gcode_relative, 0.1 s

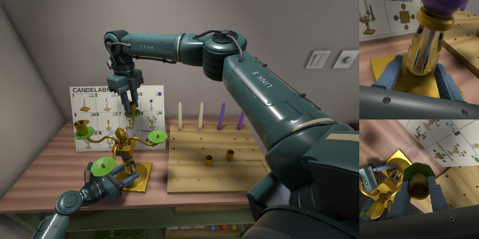R 594 -190 259, -3 2 -100, 40 -91 -4, 29. L 502 -107 44, 28 -90 -33, -96 -29 0, 54. Base. Head -35 37. Camera 99 -50 567, 65 -46 -61, -58 -81 0

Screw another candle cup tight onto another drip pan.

T1 G91 G1 X0.0 Y0.0 Z0.0 A-0.3 B0.2 C-12.6 S0.0
T2 G91 G1 X0.0 Y0.0 Z0.0 A0.0 B0.0 C0.0 S54.2
